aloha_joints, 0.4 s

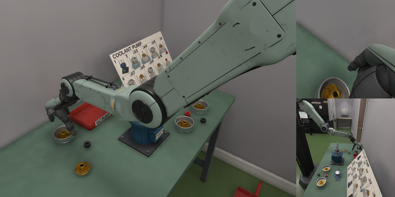R joints 0 31 51 3 -45 -5, 777 31 68, 0 0 -100, 100 7 0, 82, tips 19 -13 147, 20 123 149, 8 53 95, -13 48 80. Torso joints 755. Camera 85 327 678, 51 -63 -58, -77 -63 1
[-0.005, 0.548, 0.884, 0.053, -0.790, -0.087, 0.71, 0.019, -0.013, 0.147, 0.020, 0.123, 0.149, 0.008, 0.053, 0.095, -0.013, 0.048, 0.080, 0.755]

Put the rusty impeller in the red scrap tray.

[-0.006, 0.529, 0.962, 0.039, -0.843, -0.065, 0.59, 0.019, -0.001, 0.149, 0.019, 0.115, 0.150, 0.007, 0.052, 0.090, -0.013, 0.048, 0.079, 0.755]
